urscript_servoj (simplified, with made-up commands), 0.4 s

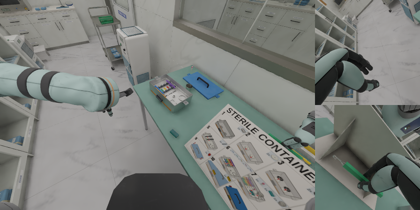R joints 66 114 -86 102 -72 105 17, 265 -468 184, -4 6 -100, -49 87 7, 1, tips 13 29 105, 13 50 106, 6 37 59. L joints 95 65 -79 139 129 -142 -163, 387 203 227, 0 0 -100, -64 -76 0, 24, tips 12 -21 105, 18 -57 105, 4 -57 105. Torso joints 241. Base. Head 0 44. Camera 140 -1 580, 62 0 -78, 0 -100 0
right: servoj([1.1601, 1.9971, -1.5034, 1.7866, -1.2529, 1.8381, 0.2932])
right: rq_move(250)
right: set_thumb([0.013, 0.029, 0.105])
right: set_index([0.013, 0.050, 0.106])
right: set_middle([0.006, 0.037, 0.059])
left: servoj([1.6618, 1.1358, -1.3763, 2.4228, 2.2475, -2.4796, -2.8501])
left: rq_move(181)
left: set_thumb([0.012, -0.021, 0.105])
left: set_index([0.018, -0.057, 0.105])
left: set_middle([0.004, -0.057, 0.105])
set_torso([0.241])
set_base([0.000, 0.000, 0.0000])
set_head([0.0014, 0.7688])

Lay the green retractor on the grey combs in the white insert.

right: servoj([1.1729, 1.9912, -1.4832, 1.7930, -1.2496, 1.8537, 0.3169])
right: rq_move(254)
right: set_thumb([0.015, 0.034, 0.103])
right: set_index([0.014, 0.045, 0.105])
right: set_middle([0.006, 0.037, 0.058])
left: rq_move(182)
set_base([0.000, 0.000, -0.0004])
